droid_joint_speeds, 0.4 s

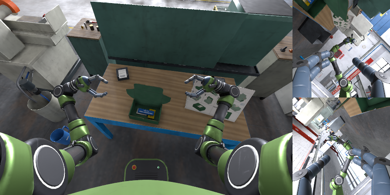R joints 32 15 88 112 -96 146, 511 -235 1250, -8 98 -19, -60 -20 -77, 51, tips 0 -34 145, 12 33 146, -12 34 146. L joints 31 15 87 112 -96 146, 511 237 1250, -8 -98 -19, 60 -20 77, 51, tips 0 35 145, 12 -34 147, -12 -34 146. Torso joints 813. Base. Head 0 58. Camera 101 2 1805, 53 0 -85, 0 -100 0

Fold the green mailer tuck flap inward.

[0.00, 0.00, 0.00, 0.00, 0.00, 0.00, 0.60, 0.000, 0.000, 0.000, 0.000, 0.000, 0.000, 0.000, 0.000, 0.000, 0.00, 0.00, 0.00, 0.00, 0.00, 0.00, 0.59, 0.000, 0.000, 0.000, 0.000, 0.000, 0.000, 0.000, 0.000, 0.000, 0.000, -0.052, 0.217, -0.382, 0.00, 0.00]
